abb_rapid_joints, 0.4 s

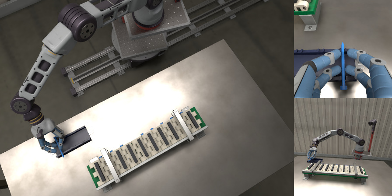R joints 57 61 57 52 58 -8, 866 -580 41, 69 17 -71, 23 -97 0, 12, tips 18 -11 146, 18 16 147, -18 12 144, -18 -12 144. Torso joints 386. Base. Camera 1058 -213 1091, -28 7 -96, 26 96 0
MoveAbsJ [57.1,60.8,56.9,52.0,57.7,-7.9], vmax, fine, tool0;
g_MoveTo 11.6;
Set_thumb [18.0,-11.2,146.4];
Set_index [18.4,16.4,147.2];
Set_middle [-18.4,11.8,144.0];
Set_ring [-18.4,-11.8,143.8];
Set_torso [386.0];
Set_base [0.0,0.0,0.0];

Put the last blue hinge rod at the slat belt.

g_MoveTo 3.3;
Set_thumb [18.0,-9.4,146.2];
Set_index [18.4,9.5,146.1];
Set_middle [-18.4,-3.5,136.6];
Set_ring [-18.4,3.6,136.5];
